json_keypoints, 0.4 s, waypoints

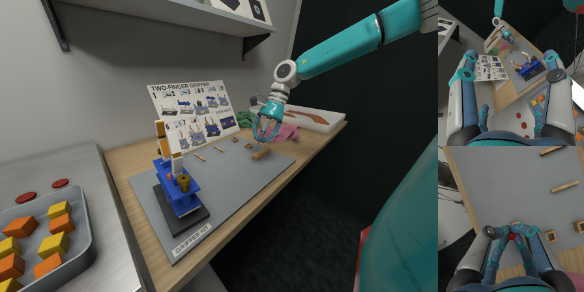R 394 -483 966, 8 36 -93, 43 -85 -29, 7, tips 0 -8 123, 10 0 123, 0 12 123, -10 0 123. L 419 93 1265, 1 -89 -46, -100 -1 0, 126, tips 0 73 123, 73 0 123, 0 -73 123, -73 0 123. Base. Head -42 28. Camera 144 -61 1183, 66 -59 -47, -67 -74 0
{"right": {"points": [383.5, -526.1, 1077.6, 387.7, -471.9, 969.7, 399.3, -494.9, 962.0], "thumb": [0.0, -8.1, 123.0], "index": [9.9, 0.0, 123.2], "middle": [0.0, 12.2, 123.1], "ring": [-10.1, 0.0, 122.6]}, "left": {"points": [417.9, 199.2, 1320.4, 345.5, 92.1, 1265.3, 491.6, 92.9, 1265.4], "thumb": [0.0, 72.7, 123.1], "index": [72.8, 0.0, 123.1], "middle": [0.0, -72.8, 123.1], "ring": [-72.8, 0.0, 123.1]}, "base": [0.0, 0.0, 0.000], "head": [-0.733, 0.487]}

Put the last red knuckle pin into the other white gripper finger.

{"right": {"points": [364.4, -481.6, 1056.7, 377.8, -389.4, 980.4, 388.2, -402.3, 969.3], "thumb": [0.0, 8.2, 112.4], "index": [-14.0, 0.0, 106.3], "middle": [0.0, -12.1, 106.9], "ring": [12.7, 0.0, 106.9]}, "base": [0.2, 0.0, 0.000]}
